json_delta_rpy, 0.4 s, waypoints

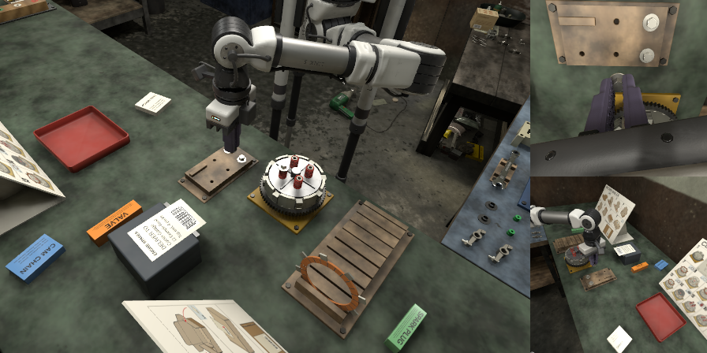R 697 -78 105, 0 0 -100, -100 9 0, 11. Base. Camera 1192 152 610, -64 -20 -74, -36 93 7

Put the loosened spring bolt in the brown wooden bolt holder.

{"arm": {"position": {"x": 0.4, "y": -10.8, "z": -52.8}, "rotation": {"roll": 0.0, "pitch": 0.0, "yaw": -14.1}, "grip": 0.00}, "base": {"forward": -0.2, "left": 0.1, "turn_left": 0.0}}
